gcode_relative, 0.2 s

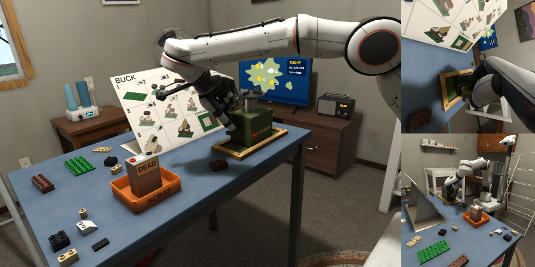R 616 101 97, -39 -30 -87, 62 -78 0, 8, tips 19 46 176, 22 87 177, 9 64 89, -15 61 79, -31 59 72. Base. Camera 70 690 398, 71 -60 -37, -67 -74 -9

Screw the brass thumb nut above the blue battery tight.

G91 G1 X-0.7 Y0.9 Z-0.9 A0.0 B-0.2 C2.2 S0.0
M100 (thumb) -5.2 -16.6 5.1
M100 (index) -2.6 15.8 5.7
